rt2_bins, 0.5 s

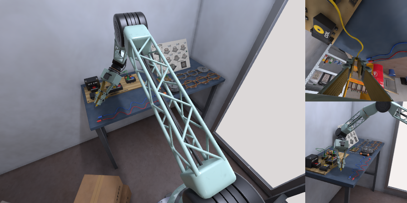R 875 200 74, -36 69 -62, -83 -55 -13, 11. Base. Camera 54 173 744, 65 -33 -68, -45 -89 0

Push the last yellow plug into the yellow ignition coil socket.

0 142 126 163 89 79 168 255 128 128 128
